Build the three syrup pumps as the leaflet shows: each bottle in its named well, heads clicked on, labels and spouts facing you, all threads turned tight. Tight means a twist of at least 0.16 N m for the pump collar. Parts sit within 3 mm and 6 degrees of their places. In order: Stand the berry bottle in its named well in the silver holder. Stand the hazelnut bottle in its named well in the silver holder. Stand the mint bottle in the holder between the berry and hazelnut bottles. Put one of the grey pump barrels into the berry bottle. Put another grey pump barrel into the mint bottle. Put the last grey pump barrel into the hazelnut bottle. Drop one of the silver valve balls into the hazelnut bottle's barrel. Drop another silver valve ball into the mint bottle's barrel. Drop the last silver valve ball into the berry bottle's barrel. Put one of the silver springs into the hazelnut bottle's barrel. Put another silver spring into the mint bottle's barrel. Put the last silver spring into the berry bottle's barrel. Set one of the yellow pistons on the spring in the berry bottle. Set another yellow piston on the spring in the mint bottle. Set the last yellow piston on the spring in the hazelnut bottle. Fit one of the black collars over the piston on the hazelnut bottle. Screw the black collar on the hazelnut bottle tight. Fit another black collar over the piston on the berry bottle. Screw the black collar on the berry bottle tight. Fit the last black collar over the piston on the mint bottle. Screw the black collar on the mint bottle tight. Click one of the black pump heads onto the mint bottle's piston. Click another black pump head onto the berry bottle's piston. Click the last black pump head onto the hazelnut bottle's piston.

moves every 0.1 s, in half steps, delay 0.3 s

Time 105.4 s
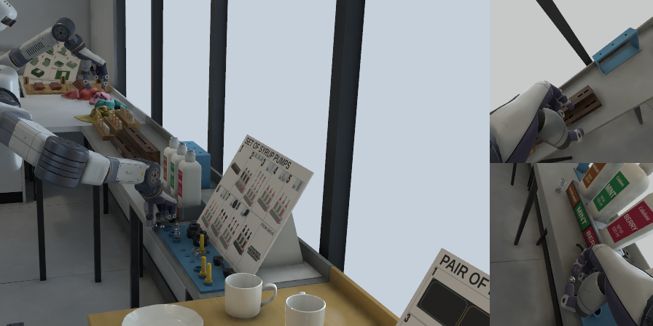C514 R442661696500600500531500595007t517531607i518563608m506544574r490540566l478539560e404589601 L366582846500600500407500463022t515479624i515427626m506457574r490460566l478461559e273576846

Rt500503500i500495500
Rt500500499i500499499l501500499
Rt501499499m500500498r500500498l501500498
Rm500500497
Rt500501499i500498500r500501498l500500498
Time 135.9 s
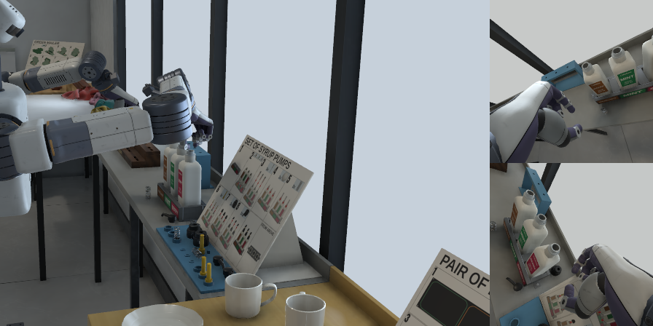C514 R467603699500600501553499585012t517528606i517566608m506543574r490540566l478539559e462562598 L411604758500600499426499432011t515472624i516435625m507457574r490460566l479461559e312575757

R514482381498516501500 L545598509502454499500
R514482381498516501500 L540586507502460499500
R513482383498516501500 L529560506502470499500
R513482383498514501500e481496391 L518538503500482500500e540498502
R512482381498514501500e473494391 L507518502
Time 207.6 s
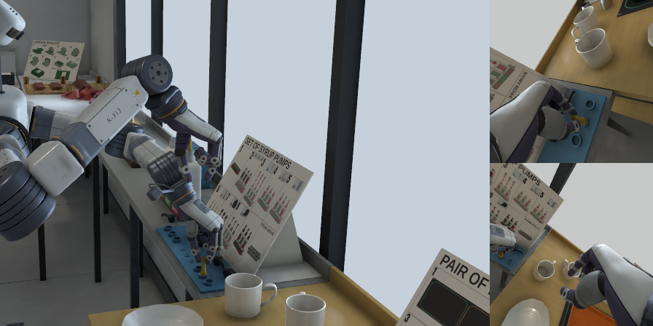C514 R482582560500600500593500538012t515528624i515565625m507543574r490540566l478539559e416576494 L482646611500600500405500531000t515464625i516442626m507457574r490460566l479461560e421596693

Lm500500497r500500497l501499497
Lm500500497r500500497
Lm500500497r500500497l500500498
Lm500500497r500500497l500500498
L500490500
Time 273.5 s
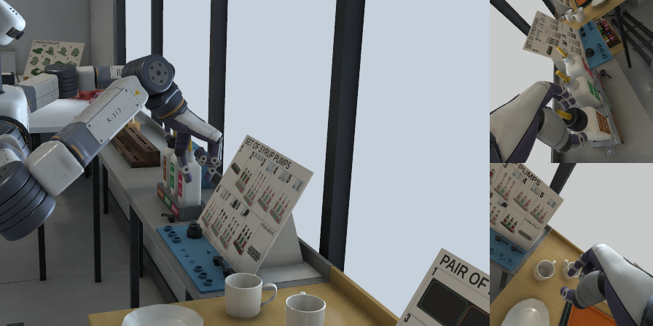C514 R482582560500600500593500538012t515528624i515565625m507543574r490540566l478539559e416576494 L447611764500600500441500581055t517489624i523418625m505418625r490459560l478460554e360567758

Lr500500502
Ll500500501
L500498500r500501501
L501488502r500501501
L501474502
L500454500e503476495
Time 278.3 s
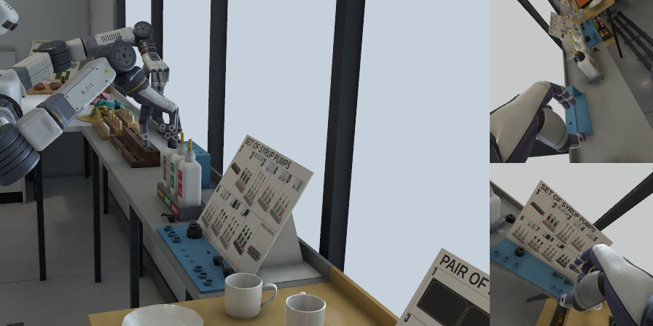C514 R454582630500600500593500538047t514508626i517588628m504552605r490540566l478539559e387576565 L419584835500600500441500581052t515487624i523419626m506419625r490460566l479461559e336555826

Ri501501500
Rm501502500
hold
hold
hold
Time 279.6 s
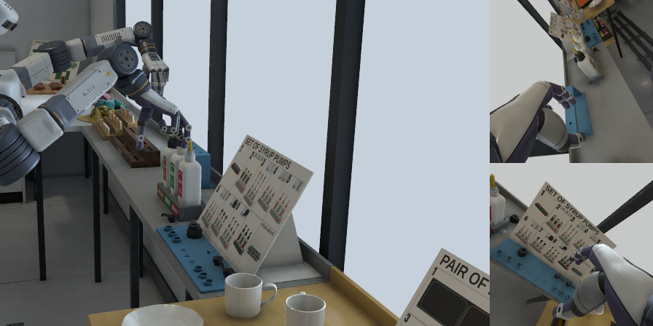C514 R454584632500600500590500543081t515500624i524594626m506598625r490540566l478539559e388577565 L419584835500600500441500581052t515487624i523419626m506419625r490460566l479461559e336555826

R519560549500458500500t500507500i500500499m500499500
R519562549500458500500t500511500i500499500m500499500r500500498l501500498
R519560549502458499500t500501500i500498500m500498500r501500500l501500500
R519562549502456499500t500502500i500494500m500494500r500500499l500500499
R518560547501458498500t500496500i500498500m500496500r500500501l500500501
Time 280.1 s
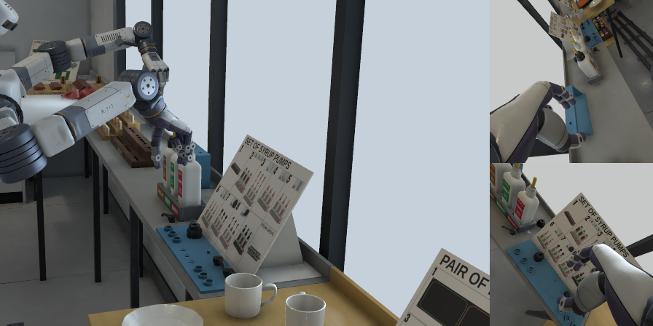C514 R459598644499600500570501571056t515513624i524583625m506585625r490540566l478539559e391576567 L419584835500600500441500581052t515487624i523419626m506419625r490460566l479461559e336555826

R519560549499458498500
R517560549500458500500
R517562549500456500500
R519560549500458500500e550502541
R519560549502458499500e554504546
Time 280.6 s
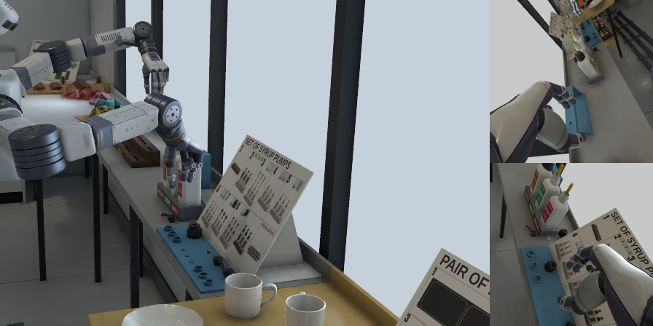C514 R463613656500600500540500592051t515514624i524580625m506580625r490540566l479539559e400576572 L419584835500600500441500581052t515487624i523419626m506419625r490460566l479461559e336555826

R519558549502458499500
R519560549500458500500
R518558547499460498500
R515554543499464498500
R512540532500472500500
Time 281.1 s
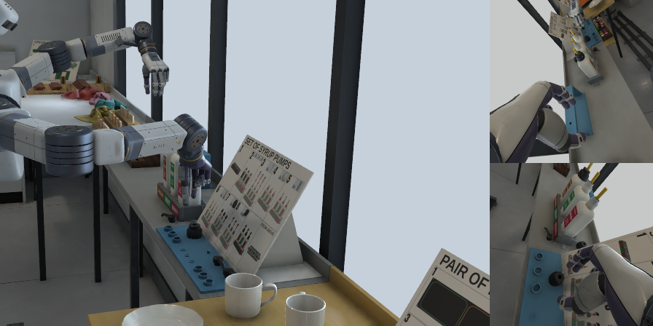C514 R467627667499600500508500600052t515513624i524580625m506580625r490540566l479539559e413578583 L419584835500600500441500581052t515487624i523419626m506419625r490460566l479461559e336555826

R508526520500480500500
R505512509
hold
hold
hold
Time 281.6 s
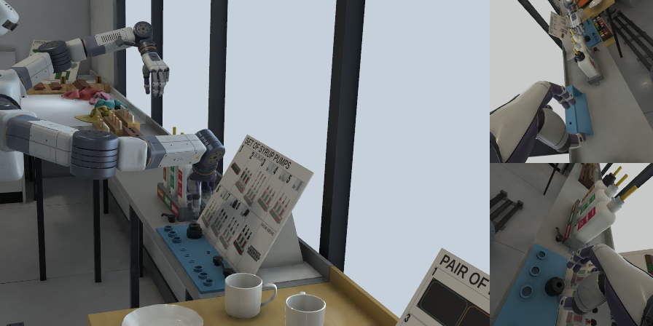C514 R471638676499600500481500598052t515513624i524580625m506580625r490540566l479539559e423582595 L419584835500600500441500581052t515487624i523419626m506419625r490460566l479461559e336555826

hold
hold
hold
R501500498
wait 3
R498512501
R498526501500498500500
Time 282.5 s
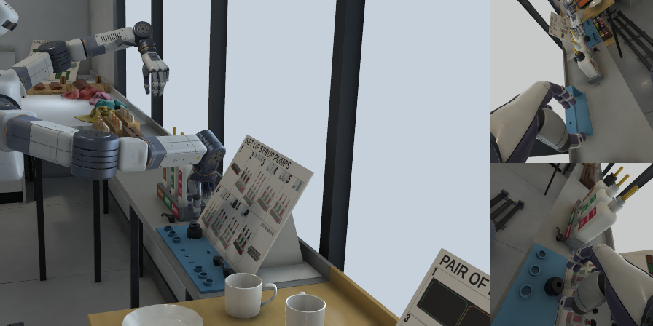C514 R471639676500600500480500598052t515513624i524580625m506580625r490540566l479539559e424582595 L419584835500600500441500581052t515487624i523419626m506419625r490460566l479461559e336555826

R498540499
R499546498e501508502
R499548498
R500542500
R498532501
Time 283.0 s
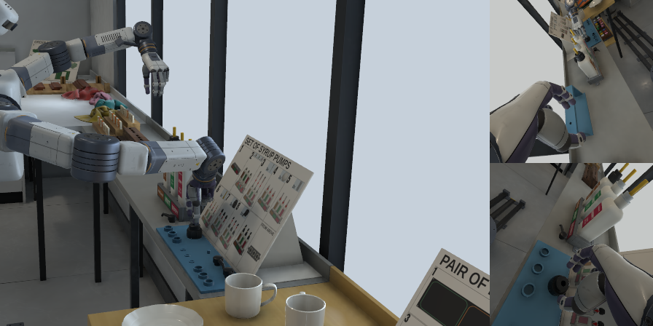C514 R471643676500600500479500598052t515513624i524580625m506580625r490540566l479539559e424584595 L419584835500600500441500581052t515487624i523419626m506419625r490460566l479461559e336555826

R500522500
R500512500
hold
hold
hold
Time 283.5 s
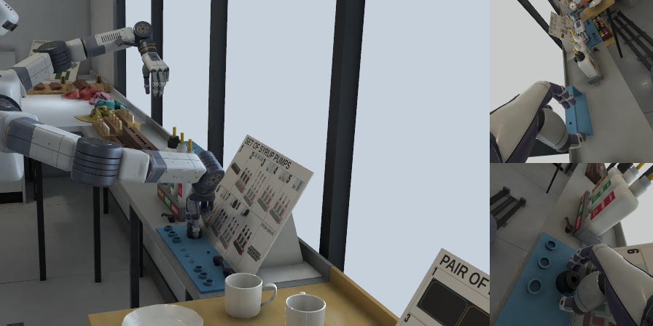C514 R471652676500600500479500598052t515513624i524580625m506580625r490540566l479539559e424587596 L419584835500600500441500581052t515487624i523419626m506419625r490460566l479461559e336556826

Rt500512500i500488500m500488500
Rt500508500i500496500m500496500r500500499
Rt500503500i500497500m500497500r499500500
Rt500501500i500498500m500498500
Rt501513498i499490499m500491498r500500499l500500499
Rt502526493i498485497m499486496r501500497l500500497
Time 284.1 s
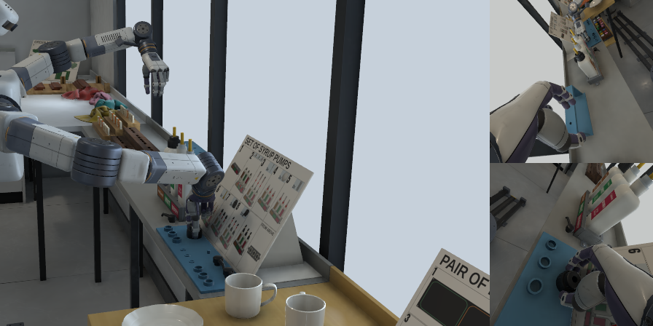C514 R471653676500600500479500598038t515521624i524573626m506574625r490540566l479539559e424587596 L419584835500600500441500581052t515487624i523419626m506419625r490460566l479461559e336556826

Rt503531489i498484495m499484494l501500497
Rt502529491i499486496m499485495r500500497
Ri499484496m500484495r500500497l501501498
Rt502527491i498485496r500500497l500500498
Rt502525493i498487497m500486496r500500497l500500498
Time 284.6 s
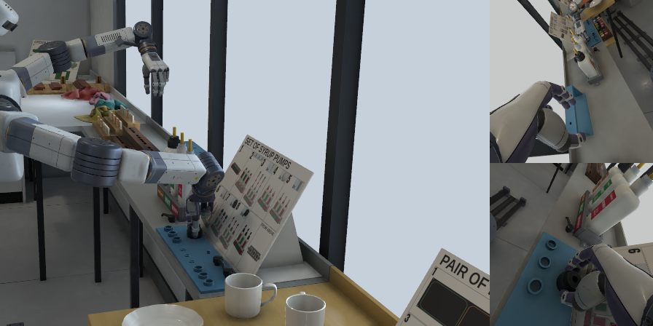C514 R471653676500600500479500598032t516523624i523570625m506571625r490540563l479539557e424587596 L419584835500600500441500581052t515487624i523419626m506419625r490460566l479461559e336556826

Rt501522494i498489497m500489496r500500497l500500498
Rt501519495i499491498m500490497l500501498
R500496500t500515496i499492498m500492497r500501498l500501498
R500482500t500514497i499493499l500501498
R501462502t500514497
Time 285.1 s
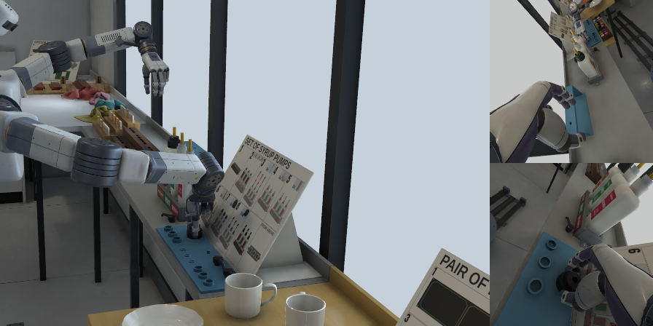C514 R471653676500600500479500598033t515523624i524569625m506571626r490540559l479540554e424587596 L419584835500600500441500581052t515487624i523419626m506419625r490460566l479461559e336556826

R498436507502498499500t501518496i499492498m500491497r499501499l500501499
R498414513500494500500t501519496i499491498
R498398520500492500500r499501499e506462506
R497388524500490500500r500502499e512458513
R495386526500490500500e512456519
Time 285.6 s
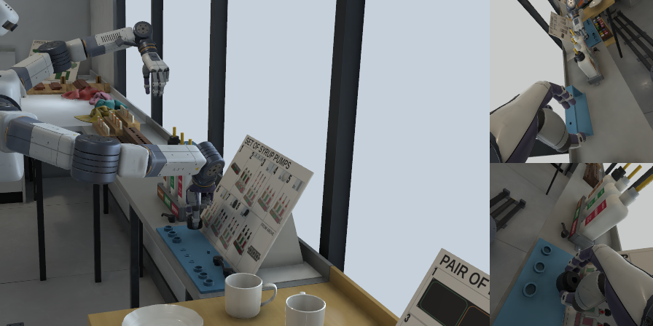C514 R471644676500600501478500598033t515522624i524569626m506571625r490541557l478542551e424585596 L419584835500600500441500581052t515487624i523419626m506419625r490460566l479461559e336556826

R495384526500488500500
R495386526498488501500t501517496i499492498
R496386528498488501500
R495388533500486500500e520454544
R492398544501480502500
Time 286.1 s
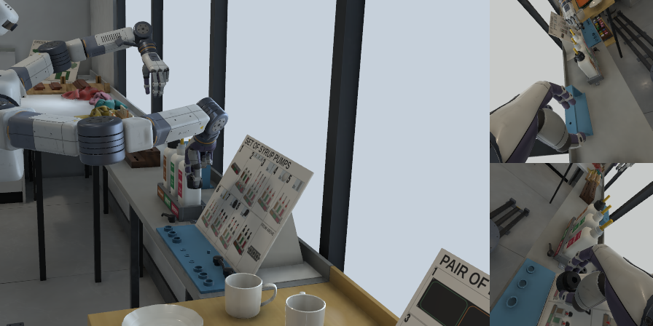C514 R470619682501600500471500596033t515522624i524569626m506571625r490543556l478542551e426575599 L419584835500600500441500581052t515487624i523419626m506419625r490460566l479461559e336556826

R488432571500466500500
R484468599500452500500
R482494614498444501500e536486633
R483500616498444501500e526486641
R483500603500450500500e515490631
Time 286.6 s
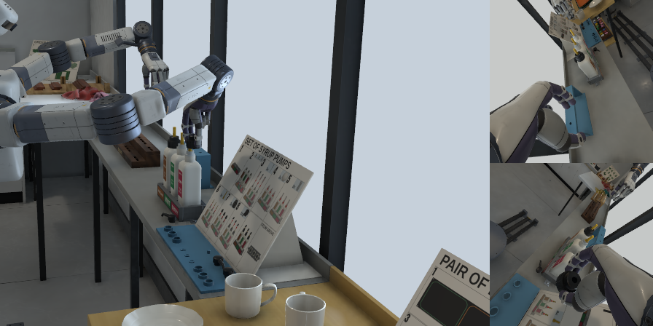C514 R467594694501600501451500587033t515522624i524569626m507571625r490543556l478542551e432566612 L418584835500600500441500581052t515487624i523419626m506419625r490460566l479461559e336555826

R485500588500458500500e505496620
R489500560500472500500e499496586
R495500537499482498500
R499500517
hold
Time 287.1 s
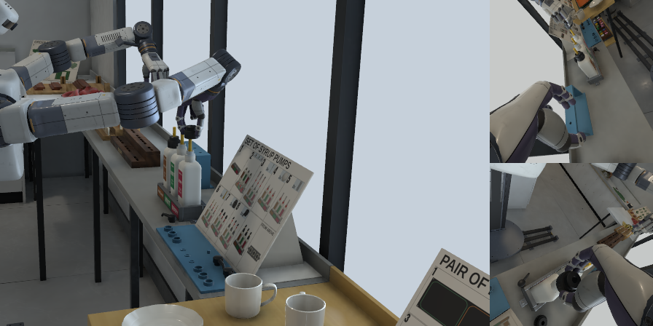C514 R464593719500600500420500560033t515522624i524569626m507571625r490543556l478542551e438563644 L418584835500600500441500581052t515487624i523419626m506419625r490460566l479461559e336555826

hold
hold
hold
R498512501501500502500 Le497492503
R496526499
R498540499
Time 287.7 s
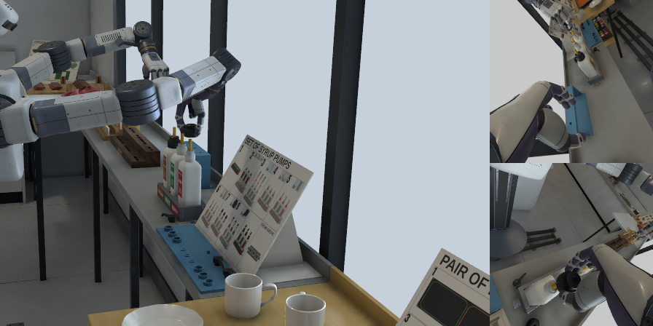C514 R463593723501600500417501555033t515522624i524569626m507571625r490543556l478542551e437563652 L419584835500600500441500581052t515487624i523419626m506419625r490460566l479461559e336555826

R499546498t502518496
R502538499
R500528500
R500520500
R500516500
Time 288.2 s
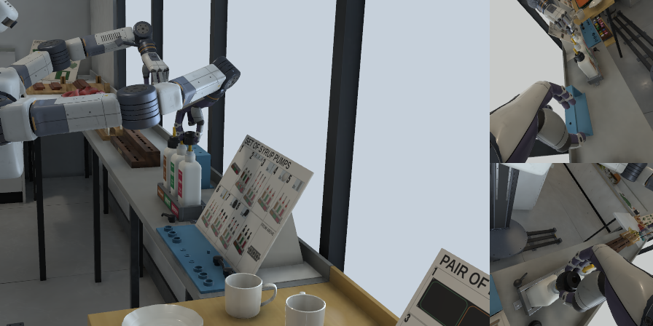C514 R463600723500600500417500555033t515522624i524569626m507571625r490543556l478542551e438566649 L419584835500600500441500581052t515487624i523419626m506419625r490460566l479461559e336554826

R500510500
hold
hold
hold
R498506501
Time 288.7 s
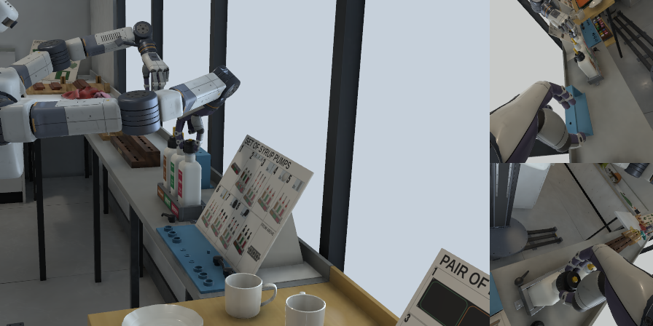C514 R463605723500600500417500555033t515522624i524569626m507571625r490543556l478542551e438569649 L419584835500600500441500581052t515487624i523419626m506419625r490460566l479461559e336554826

R498514501
R500520500
R500520500
R500520500
R500516500
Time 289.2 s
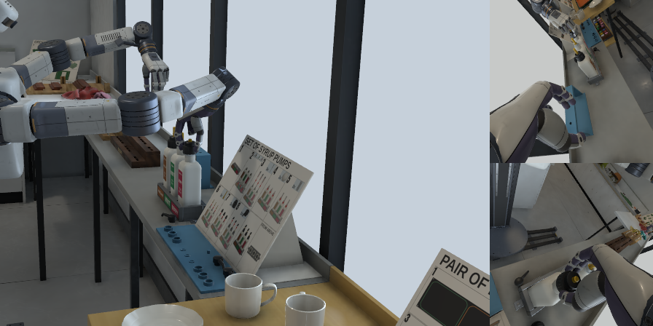C514 R462606723500600500417500555033t515522624i524569626m507571625r490543556l478542551e439569648 L419584835500600500441500581052t515487624i523419626m506419625r490460566l479461559e336554826

hold
hold
hold
hold
R500506500500514500500e501496481
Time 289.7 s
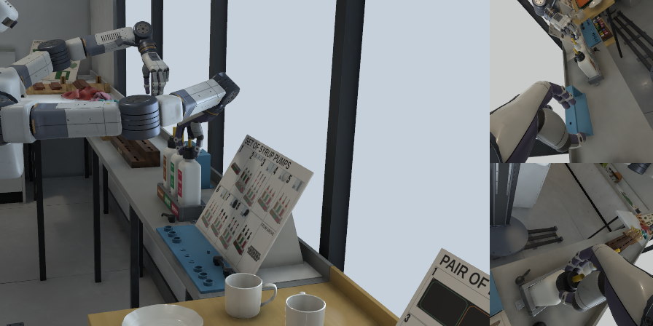C514 R463610723500600500417500555033t515522624i524569625m507570625r490543556l478542551e439571648 L419584835500600500441500581052t515487624i523419626m506419625r490460566l479461559e336554826

R502504499500534500500
R501504498500558500500
R502504499501578502500e496496418
R500504500501588502500t502519495i499492498m499491498
R500504500501590502500
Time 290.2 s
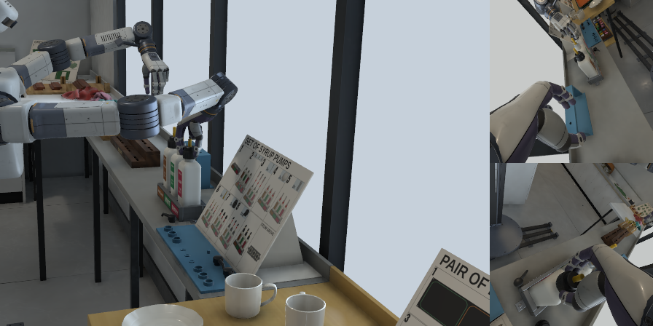C514 R463610723500600500425500567033t515522624i524569625m507571625r490543556l478542551e439570645 L418584835500600500441500581052t515487624i523419626m506419625r490460566l479461559e336554826

R500504500500590500500e485474431
R500504500500590500500
R499504498502590499500t502519495i499490497m500490497e480446456
R499504498502590499500
R499502498500590500500t502520495
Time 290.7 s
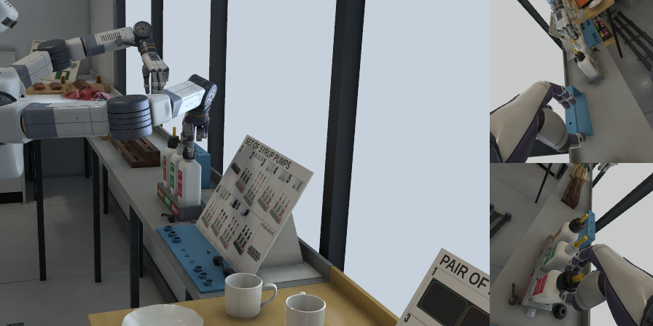C514 R463610723500600499489501599033t515522624i524569625m506571625r490543556l478542551e437567626 L418584835500600500441500581052t515487624i523419626m506419625r490460566l479461559e336554826

R500502500501590502500t502521495i498490498m500489497
R500502500500590500500t503522494
R500504500500590500500
R500504500498590501500i498489497
R500502500498590501500t502520495e500464569
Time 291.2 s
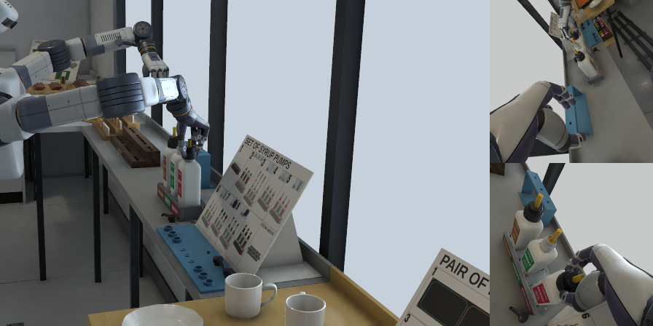C514 R463610723499600501560500580033t515522624i524569625m507571625r490543556l478542551e433554621 L419584835500600500441500581052t515487624i523419626m506419625r490460566l479461559e336555826

R500502500498590501500
R500502500498590501500
R500504500498590501500t502520495i499490498e498482589
R500502500498590501500
R500502500498590501500t502519495m499490497
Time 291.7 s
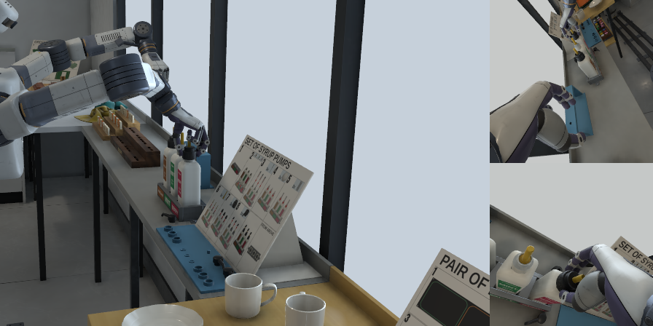C514 R463610723500600501597500524033t515522624i524569625m507571625r490543556l478542551e432546634 L419584835500600500441500581052t515487624i523419626m506419625r490460566l479461559e336555826

R498502501499588502500e494504583
R498502501499574502500t502518496i499491498
R500502500498554501500t501514497i499493498m500493498
R500502500498528501500t500505499i500498499m500498499
Rt500499500i500501500m500501500
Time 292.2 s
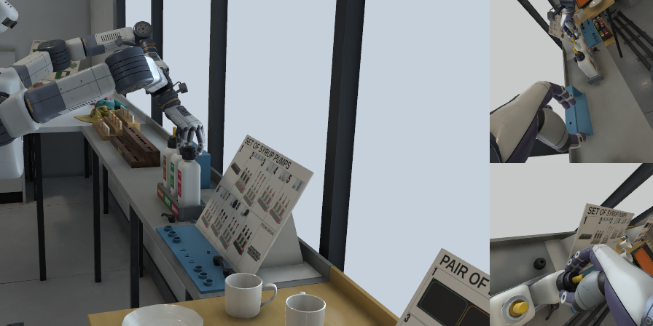C514 R463610723500600501583501445033t515522624i524569625m506571625r490543556l478542551e432544654 L419584835500600500441500581052t515487624i523419626m506419625r490460566l479461559e336555826

Rt500497500i500503500m500503500
R500502500500500500500t500496500i500505500m500505500
Rt500492500i499511500m500508500r500498504l500498504
Rt500494500i499508500m500506500r500499503l500499503
Rt500497500i500504500r500498506l501498505
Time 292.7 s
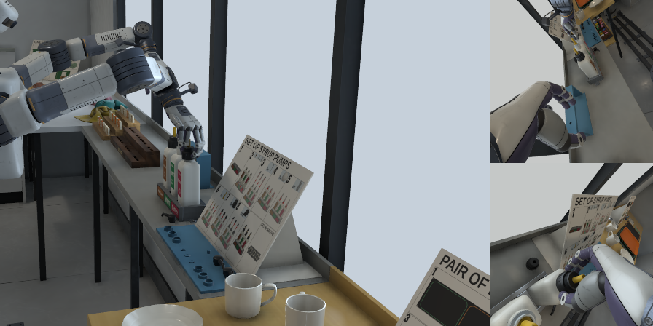C514 R463610723500600500572500431038t515519624i524572625m506573625r490543556l478542551e431545660 L419584835500600500441500581052t515487624i523419626m506419625r490460566l479461559e336555826

Rr500499504l500500503
Rr500500504l500500503
Rr500500502l500500502
Rr500500502
Rr500500502l501500501
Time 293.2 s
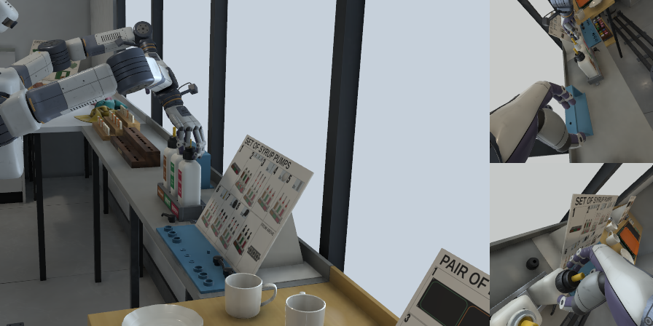C514 R463610723500600500572500431052t515513624i524580625m506580626r490541562l478540556e431545660 L419584835500600500441500581052t515487624i523419626m506419625r490460566l479461559e336555826

Rr500500502l501500501
R500500500500498500500
R500498500500484500500r500499501l500499501
R500498500500468500500
R499498498500444500500e502486451
R499500498502424499500
R499500498502412499500
R500500500500410500500e506504417
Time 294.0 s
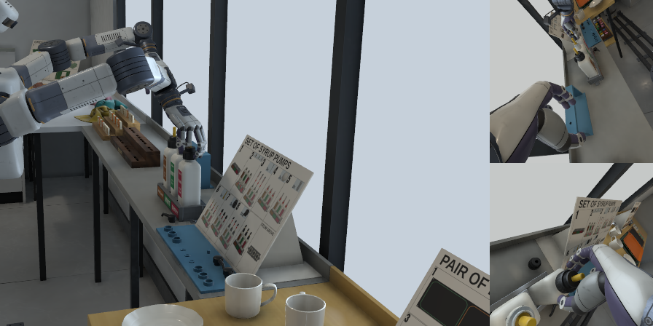C514 R463610723500600500579500438052t515513624i524580625m506580626r490540566l479539559e431545658 L419584835500600500441500581052t515487624i523419626m506419625r490460566l479461559e336555826

R500500500500412500500
R500500500500412500500
R500500500502412501500e500524418
R502500499502412501500
R499500498502412499500
